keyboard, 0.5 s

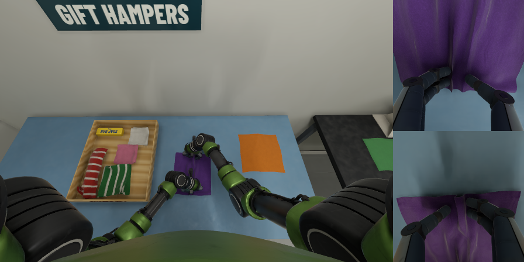R -22 973 373, 1 100 1, 100 -1 -4, 28, tips 0 -23 144, 12 22 146, -12 22 146. L -26 973 176, -2 100 0, 100 2 -4, 26, tips 0 20 144, 12 -22 146, -12 -22 146. Base. Head 0 60. Camera 990, 0 87 50, 100 0 0

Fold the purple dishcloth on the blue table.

R> r1 s1 z9 thumb 0 3 0 index 0 -1 -1 L> z11 thumb 0 -2 -1 index 0 1 -1
